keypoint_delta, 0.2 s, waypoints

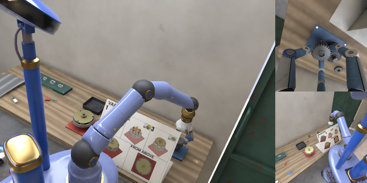R 364 1035 1012, 0 100 0, -88 0 47, 51, tips 0 -33 146, 29 18 146, -28 18 146. Base. Camera 1130, 7 59 81, 99 -12 0

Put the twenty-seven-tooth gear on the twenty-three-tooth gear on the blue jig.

R499509500487500507513500493t499513496i484492495m516491494 B500500500
